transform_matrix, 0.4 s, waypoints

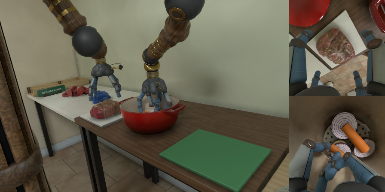R 549 111 64, 0 0 -100, -36 93 0, 110, tips 0 -40 178, -25 0 114, 0 90 178, 6 0 165. L 441 438 144, 0 0 -100, 23 -97 0, 195, tips 0 110 179, 110 0 179, 0 -110 179, -110 0 179. Base. Camera -51 -647 416, 56 79 -26, 79 -60 -11
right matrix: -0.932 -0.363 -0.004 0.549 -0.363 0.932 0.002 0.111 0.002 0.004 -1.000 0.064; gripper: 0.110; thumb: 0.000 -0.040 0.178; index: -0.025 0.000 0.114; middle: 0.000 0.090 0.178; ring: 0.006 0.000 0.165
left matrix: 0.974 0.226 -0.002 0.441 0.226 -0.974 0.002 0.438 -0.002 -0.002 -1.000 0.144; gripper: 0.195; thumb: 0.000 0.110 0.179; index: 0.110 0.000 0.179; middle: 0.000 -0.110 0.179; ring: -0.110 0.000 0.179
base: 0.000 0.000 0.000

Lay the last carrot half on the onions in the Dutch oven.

right matrix: -0.932 -0.363 -0.004 0.549 -0.363 0.932 0.003 0.111 0.002 0.004 -1.000 0.064; gripper: 0.098; thumb: 0.000 -0.050 0.177; index: -0.026 0.000 0.113; middle: 0.000 0.078 0.179; ring: 0.007 0.000 0.165
left matrix: 0.974 0.226 -0.002 0.441 0.226 -0.974 0.003 0.438 -0.002 -0.004 -1.000 0.144
